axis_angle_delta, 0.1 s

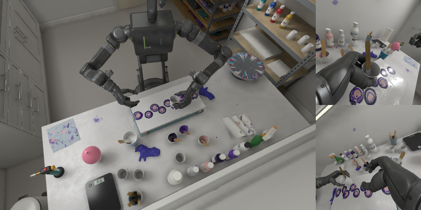R 507 -156 317, -10 86 -50, 98 1 -19, 37, tips 15 20 125, 24 71 126, 6 72 126, -10 40 66, -21 39 60. L 498 77 205, -11 -81 -58, -99 13 0, 45, tips 15 -14 124, 21 -75 125, 4 -74 125, -13 -70 122, -28 -71 109. Base. Camera 975 -95 1097, -46 6 -89, 14 99 0

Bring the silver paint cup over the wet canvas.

right position: 1.8 5.9 -0.4; rotation: 0.35 0.94 -0.02 13.3; gripper: 3.3; thumb: 0.0 0.2 0.0; index: 0.0 -0.2 0.0; middle: 0.0 -0.3 0.0; ring: 0.0 0.1 0.0; little: 0.0 0.0 0.0
left position: -2.1 -4.7 1.8; rotation: -0.29 0.06 -0.95 1.7; gripper: 3.1; thumb: 0.0 -0.8 -0.1; index: 0.0 0.3 0.0; middle: 0.0 0.2 0.0; ring: 0.0 0.0 0.0; little: 0.0 0.0 0.0
base: 0.0 0.0 0.0
